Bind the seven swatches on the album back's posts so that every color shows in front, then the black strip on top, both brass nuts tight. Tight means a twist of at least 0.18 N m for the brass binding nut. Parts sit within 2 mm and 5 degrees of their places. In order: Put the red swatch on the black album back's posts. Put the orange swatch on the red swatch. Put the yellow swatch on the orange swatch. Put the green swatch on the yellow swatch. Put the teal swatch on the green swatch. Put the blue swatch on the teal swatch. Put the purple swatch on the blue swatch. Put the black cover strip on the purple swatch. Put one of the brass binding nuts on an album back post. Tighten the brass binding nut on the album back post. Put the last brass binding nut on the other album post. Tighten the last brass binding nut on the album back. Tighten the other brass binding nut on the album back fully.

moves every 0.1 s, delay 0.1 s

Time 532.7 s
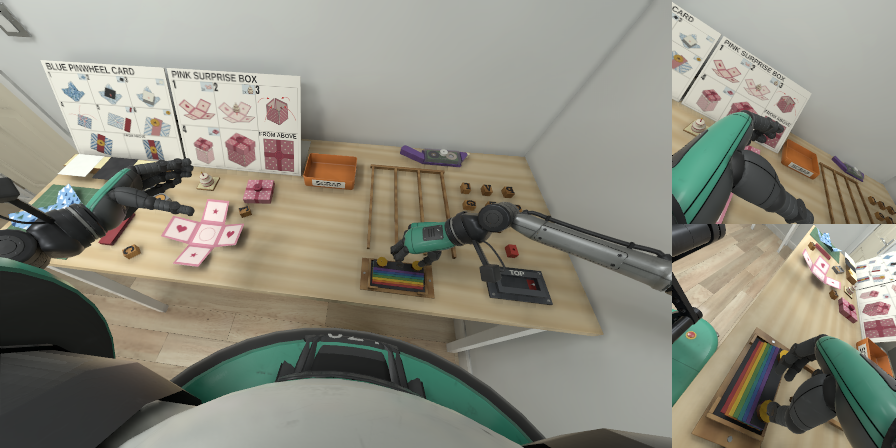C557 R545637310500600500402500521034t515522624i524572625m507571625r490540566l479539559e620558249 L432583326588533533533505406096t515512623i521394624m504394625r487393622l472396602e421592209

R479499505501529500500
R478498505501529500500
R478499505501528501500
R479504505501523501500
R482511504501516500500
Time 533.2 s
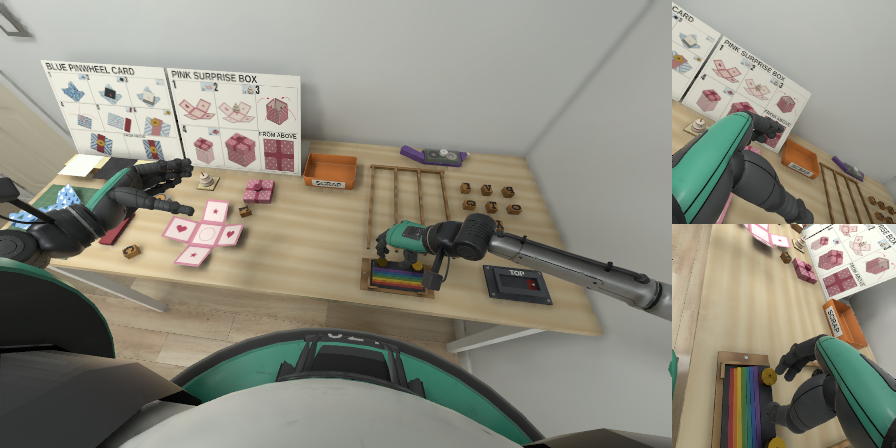C557 R535637313500600500424500565034t515522624i524572625m507571625r490540566l479539559e619563249 L432583326588533533533505406096t515512623i521394624m504394625r487393622l472396602e421592209

R489516502500508500500
R496517501
R500511500
hold
hold
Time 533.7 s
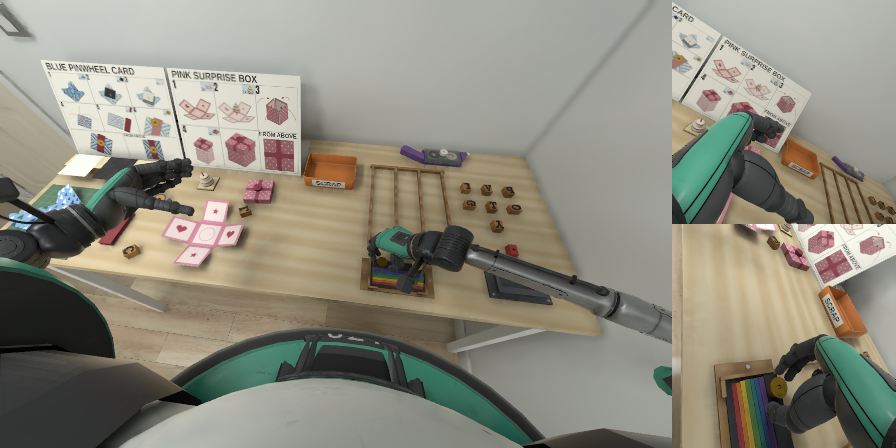C557 R531643313499600500431500573034t515522624i524572625m507571625r490540566l479539559e614570249 L432583325588533533533504406096t515512623i521394624m504394625r487393622l472396602e421592209

R500500500
Rt500502500i500498500m500498500
Rt500508500i500492500m500492500
R499500499t501503500i500498500m500499500
Rt501514497i499494499m499494498r500500498l500500499
Rt500503500i499500500m500496500r499500500l500499500
Rt500502500r500500501
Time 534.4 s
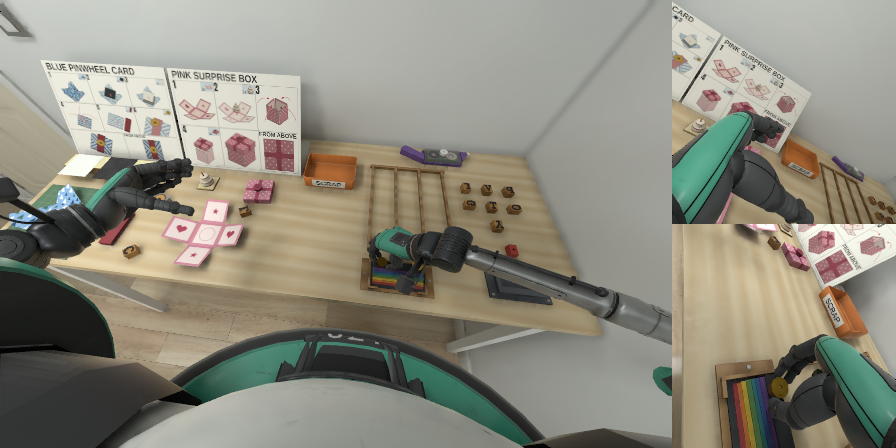C557 R530643313499600500431500573023t515529624i524567625m506567625r490540566l479539559e614570249 L432583326588533533533504406096t515512623i521394624m504394625r487393622l472396602e421592209

Rt501508498i499495499m500497499r500500499
Rt502522492i499488496m499491495r500500497l501501498
R500500499500504499500t502519493i499490497m499492496
R500501499500521499500t502519493r500500497l501501497e494512492
R500501500500537500500t503520492i499489497m500491496r500500497
R500500500501531501500t504522492m500490496l500500498
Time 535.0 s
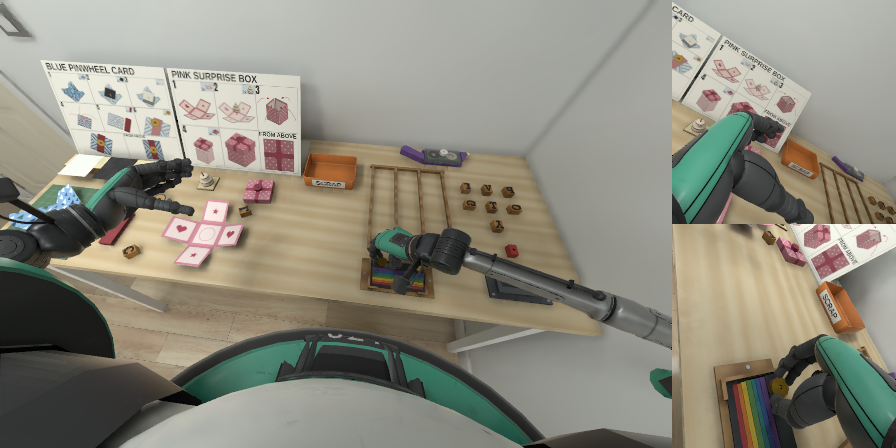C557 R530644313500600499440501580018t514532623i523566625m506565624r490540563l479540557e613572248 L432583325588533533533504406096t515512623i521394624m504394625r487393622l472396602e421592209

R500500500501515500500t507525490i498488496m500487495r500500497l500500498
Rt510528488i497487495m499485493l500500498
R501500501t511529487m499484493r500501497l500501498
Rt512531486i497485495m499482492l500501498
Rt513531486m499483493r500501498l500501498
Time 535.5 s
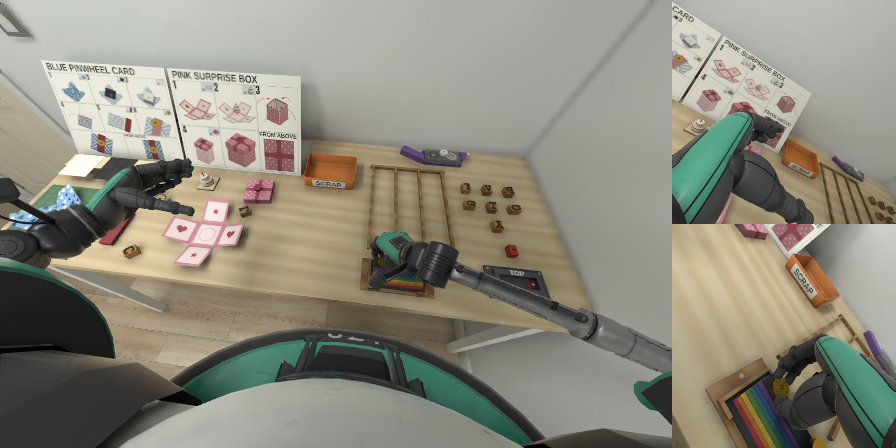C557 R530644313500600500464500593016t510533623i524564624m506565624r490540559l479540554e610578245 L432583326588533533533504406096t515512623i521394624m504394625r487393622l472396602e421592209

R501500501500506500500
R501501501500518500500
R501502500500521500500t514531486r500501499l500501499
hold
hold
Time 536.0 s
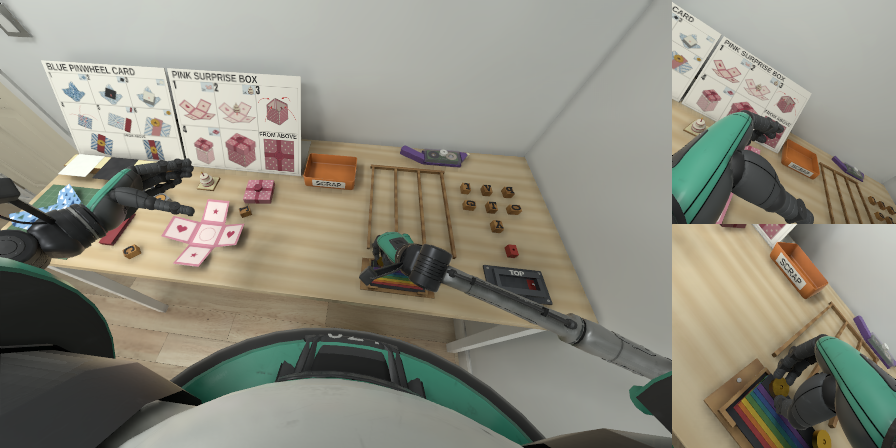C557 R530644313499600500480500598016t510533623i524563625m505565624r490541557l478541552e607581243 L432583326588533533533505406096t515512623i521394624m504394625r487393622l472396602e421592209

Rt515532486i497485495r499501499
hold
R501502501500508499500t516532486
R501502501500519499500
R500501500500521500500
Rt516530486i496483494m501489495
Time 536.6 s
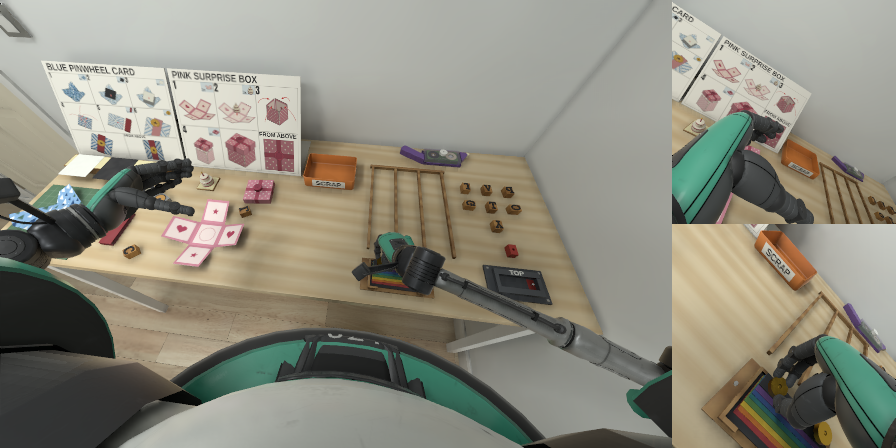C557 R531644314500600500494500600015t511533623i525564625m505561624r489543556l478542551e604584243 L432583326588533533533505406096t515512623i521394624m504394625r487393622l472396602e421592209

Rt516529487e497502503
Rt517527488i496484494m501490495
R499501500500501500500
Rt517526489m500491496
Ri496483494
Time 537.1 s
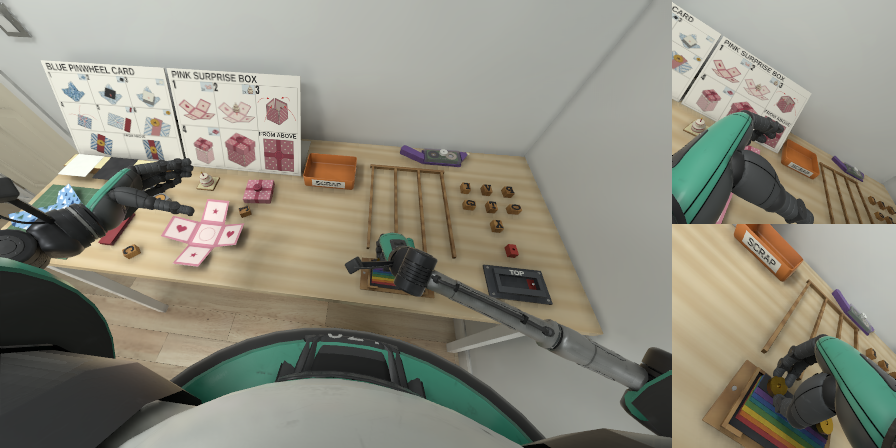C557 R531644313500600500504500600015t512533623i525565625m506562624r489543556l478542551e602586243 L432583326588533533533505406096t515512623i521394624m504394625r487393622l472396602e420592209

Rt509514496i498491498m500495498
R498500501t499500500i500499500m500499500
Rt500499500i500501500m500501500
R499500500t501499500i500502500m500501500
Rt502499500i500503500m500502500
Rt502498500i500503500m500503500
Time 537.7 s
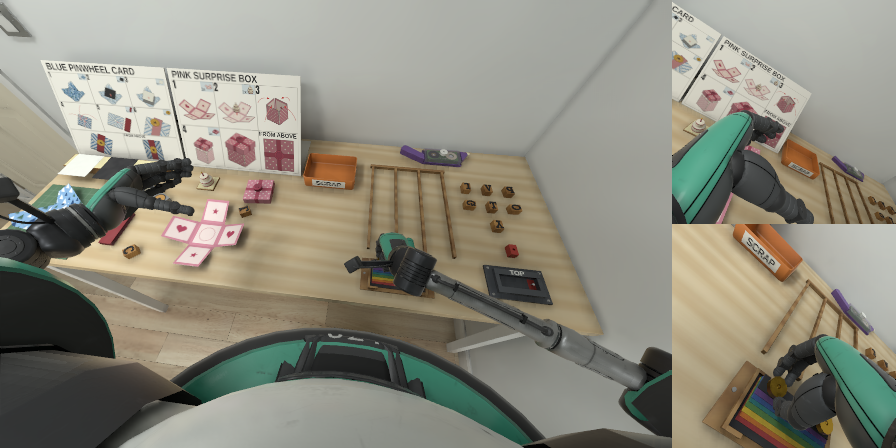C557 R531643313500600500505500600020t510530623i525567626m506563624r489543556l478542551e602586243 L432583326588533533533505406096t515512623i521394624m504394625r487393622l472396602e421592209

R500493500t503490500i499508500m500510500r500499504l501498502
R501481501t504482500i499512500m501518500r500499503l500499503
R511472507504502500500t503484501i499512500m500516501r500498507l501498506
R527471515509504499500i499506500m500508501r500499504l500500504
R541475521513506499500l500500502
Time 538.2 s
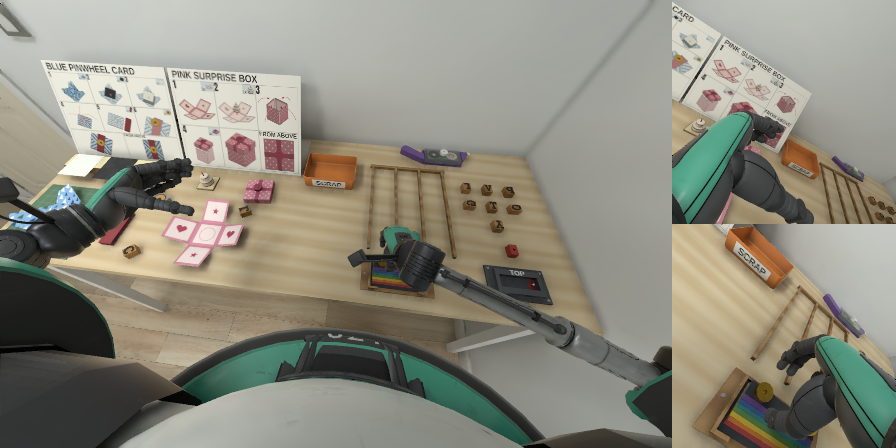C557 R534635315500600504506496600053t515513624i524581626m506581625r490541561l478540556e604584243 L432583325588533533533504406096t515512623i521394624m504394625r487393622l472396602e421592209

R547479524514506499500r500500502l500500502e525476488
R549483525514506498500r500499503e523475489
R549483527515506498500t500501500r500500502
R545485524514505498500r500500502l501500501
R538487520511505498500
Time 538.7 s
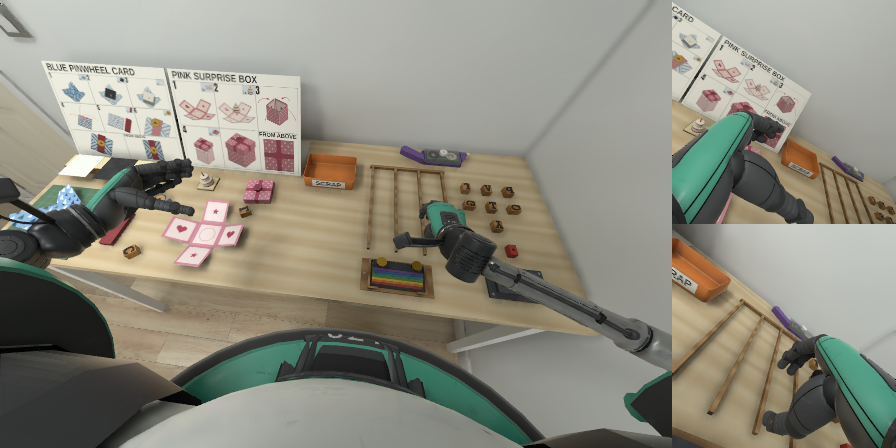C557 R558626329504596528516471594055t515511624i524581626m506582625r490540565l478540558e615573237 L432583326588533533533505406096t515512623i521394624m504394625r487393622l472396602e421592209

R526491514508503498500
R512496507504502499500l500499501
hold
hold
hold
